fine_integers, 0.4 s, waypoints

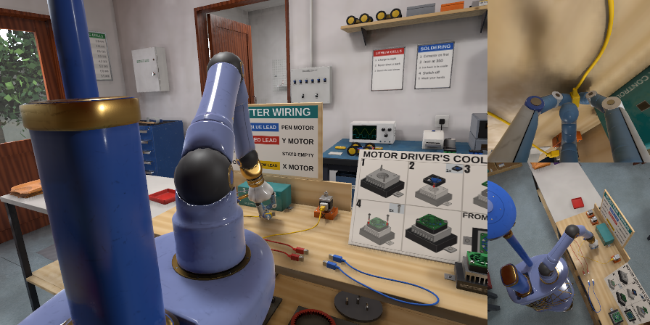R 559 119 16, 31 -13 -94, 95 10 30, 12, tips 0 -2 140, 11 16 145, 18 -10 95. Base. Camera -386 -362 485, 83 51 -24, 51 -86 -6
55944,11945,1562,19070,20618,1663,1240,0,-230,14001,1094,1628,14497,1802,-1013,9502,0,0,0

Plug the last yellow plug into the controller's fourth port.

55952,11955,1536,19065,20622,1661,3005,0,-2288,13988,2277,1260,14574,1771,-1050,9472,-7,1,3
